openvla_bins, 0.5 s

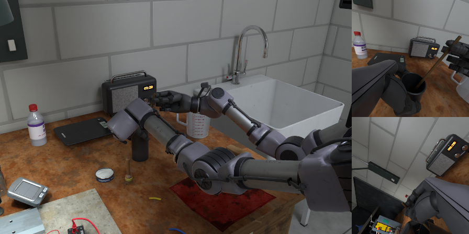R -77 -64 1160, -82 11 -56, -57 -30 77, 0, tips 15 38 124, 21 52 125, 5 53 125, -11 40 62, -27 38 56. L -128 64 1167, 48 43 76, 71 32 -63, 55, tips 15 -13 125, 24 -83 126, 5 -84 126, -14 -80 122, -35 -79 109. Base. Camera 659, 3 -90 -43

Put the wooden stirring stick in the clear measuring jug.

129 119 124 129 128 129 0 128 128 128 128 128 128 128 128 128 128 129 125 128 128 126 128 128 128 128 128 128 109 129 127 128 128 128 128 128 128 128 128 128 128 128 128 128 128 128 128
